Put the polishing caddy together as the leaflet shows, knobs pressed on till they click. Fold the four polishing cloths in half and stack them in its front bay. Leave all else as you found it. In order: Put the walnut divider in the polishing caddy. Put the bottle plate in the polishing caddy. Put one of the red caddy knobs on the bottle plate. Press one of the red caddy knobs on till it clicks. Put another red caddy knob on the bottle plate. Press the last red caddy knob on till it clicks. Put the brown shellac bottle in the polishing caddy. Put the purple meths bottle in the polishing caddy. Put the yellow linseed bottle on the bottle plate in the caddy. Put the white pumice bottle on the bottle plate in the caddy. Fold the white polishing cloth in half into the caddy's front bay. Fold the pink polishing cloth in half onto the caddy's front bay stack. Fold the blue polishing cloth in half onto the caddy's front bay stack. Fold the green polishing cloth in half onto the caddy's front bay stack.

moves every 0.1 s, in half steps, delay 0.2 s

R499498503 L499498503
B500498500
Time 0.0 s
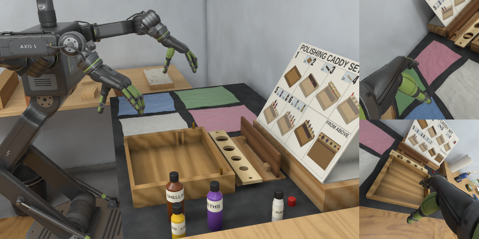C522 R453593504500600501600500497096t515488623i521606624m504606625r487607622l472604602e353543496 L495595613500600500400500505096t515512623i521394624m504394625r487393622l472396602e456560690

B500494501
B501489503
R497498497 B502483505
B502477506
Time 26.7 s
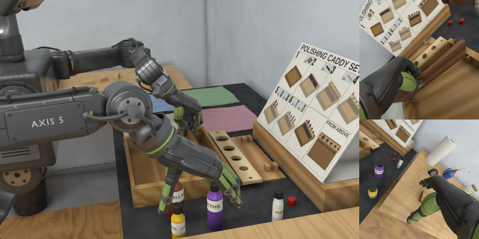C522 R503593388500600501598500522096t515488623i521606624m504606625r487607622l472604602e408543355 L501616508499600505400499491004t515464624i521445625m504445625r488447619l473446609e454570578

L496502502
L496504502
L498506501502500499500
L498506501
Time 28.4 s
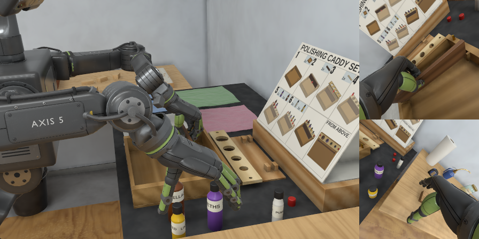C522 R503593388500600501598500522096t515488623i521606624m504606625r487607622l472604602e408543355 L501621508499600507400499491004t515464624i518445625m504445625r488447619l473446609e455572577

L497508503
L497508503
L497508503
L497508503
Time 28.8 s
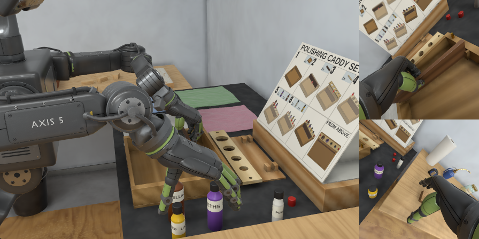C522 R503593388500600501598500522096t515488623i521606624m504606625r487607622l472604602e408543355 L501624508498600507400499491004t515464624i518445625m504445625r488447619l473446609e455573577

L497506503
L497506503i502517492r500501500
L497506503
L499504503
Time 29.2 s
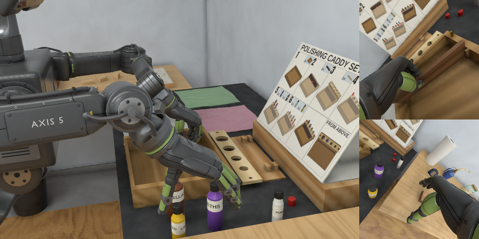C522 R503593388500600501598500522096t515488623i521606624m504606625r487607622l472604602e408543355 L501626508498600507400499491004t515464624i520445625m504445625r488447619l473446609e455574577

L498502501t498475489i495518491m500503498r500502499
L497502499
L496502500
L496502500
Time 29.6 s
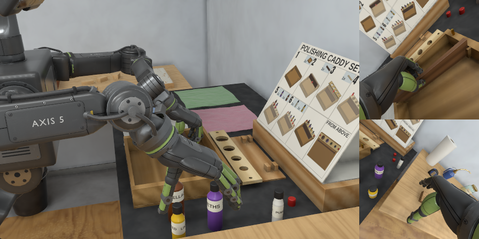C522 R503593388500600501598500522096t515488623i521606624m504606625r487607622l472604602e408543355 L501627508498600507400499490004t518465625i526445625m504446624r488447619l473446609e455575577

L496502500
L496504500
L498498501500500500500t496474490i493519491m501502500
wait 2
L496498502
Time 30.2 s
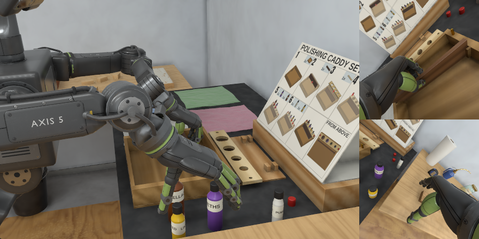C522 R503593388500600501598500522096t515488623i521606624m504606625r487607622l472604602e408543355 L501627508498600507401499490005t517465625i525445625m504445624r488447619l473446609e455575576

hold
hold
L496498502500502500500t498482493i495516493m500502499r501502499
Lt499495499i498504499m500501500r500501500
Lt500501500i501499500m500499500r500499500l500499500
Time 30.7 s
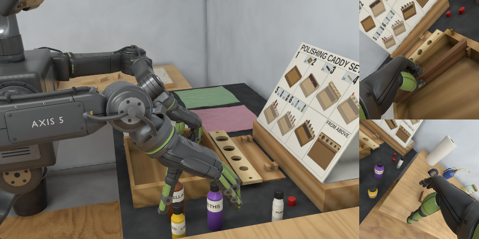C522 R503593388500600501598500522096t515488623i521606624m504606625r487607622l472604602e408543355 L501627508498600507401499490005t517465625i524445625m505445625r488447619l473446609e455575577

Lt501503500i502497500m500496500r499496500l500496500
L498500501t500505500i502495500m500494500r500494500l499493500
Lt499517499i502482499m500483500r500482501l499484501
Lt499525499i500471499m500476500r500476502l500476502
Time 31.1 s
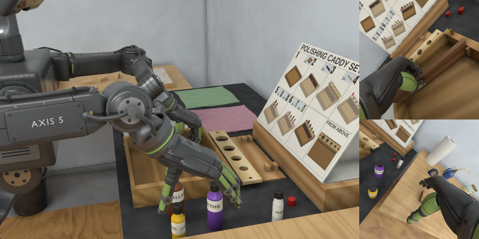C522 R503593388500600501598500522096t515488623i521606624m504606625r487607622l472604602e408543355 L501627508498600507400499491012t517468625i525441626m505441625r487443619l472443609e455575577

Lt499523500i499474500m500480501r500473502l501472500
Lt499514500i496486500m500484500r500483501l501483499
Li496496500r500491500l501490498
hold
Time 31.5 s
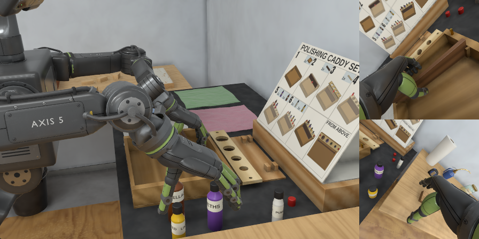C522 R503593388500600501598500522096t515488623i521606624m504606625r487607622l472604602e408543355 L501627508498600507400499491064t516494625i524412625m505416626r487414622l472412610e455575577

hold
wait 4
L498496501
L498492501
L496484502
